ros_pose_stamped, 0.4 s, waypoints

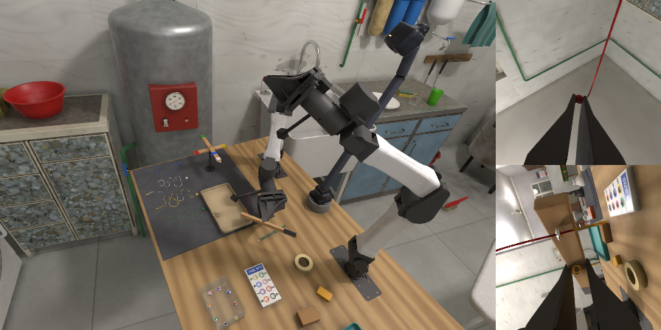R 314 74 118, 26 96 -14, -8 -13 -99, 17. L 342 29 596, 51 -70 50, 77 63 9, 8. Camera 665 566 854, -37 -68 -64, -91 41 8
right_pose: {position: {x: 0.3139, y: 0.0736, z: 0.1182}, orientation: {x: -0.747, y: 0.114, z: -0.072, w: 0.651}}
right_gripper: {position: 0.0167}
left_pose: {position: {x: 0.3423, y: 0.0286, z: 0.5964}, orientation: {x: 0.249, y: 0.434, z: -0.353, w: 0.790}}
left_gripper: {position: 0.0083}

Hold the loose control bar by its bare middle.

right_pose: {position: {x: 0.3138, y: 0.0738, z: 0.1182}, orientation: {x: -0.747, y: 0.114, z: -0.072, w: 0.651}}
right_gripper: {position: 0.0067}
left_pose: {position: {x: 0.3423, y: 0.0286, z: 0.5965}, orientation: {x: 0.249, y: 0.434, z: -0.353, w: 0.790}}
left_gripper: {position: 0.0050}
